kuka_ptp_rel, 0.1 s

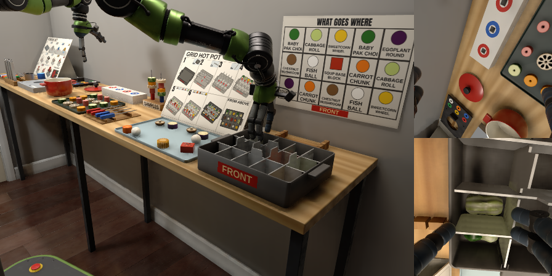R joints 57 25 51 38 -54 111, 434 -655 83, 0 0 -100, -100 8 0, 60, tips 0 -39 145, 12 39 147, -12 38 146. L joints 5 30 70 -4 -108 -1, 706 292 252, 53 10 -84, -84 -5 -54, 126, tips 0 75 145, 12 -74 147, -12 -74 147. Torso joints 816. Base. Camera -384 -908 369, 83 44 -35, 47 -88 1

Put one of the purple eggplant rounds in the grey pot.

R: PTP_REL {A1 -0.59, A2 -1.78, A3 4.85, A4 -1.40, A5 -2.11, A6 2.75}
R: GRIP(59.1)
R: SET_thumb({thumb_x 0.0, thumb_y 2.5, thumb_z 0.0})
R: SET_index({index_x 0.0, index_y -2.7, index_z -0.6})
R: SET_middle({middle_x 0.0, middle_y -2.2, middle_z 0.0})
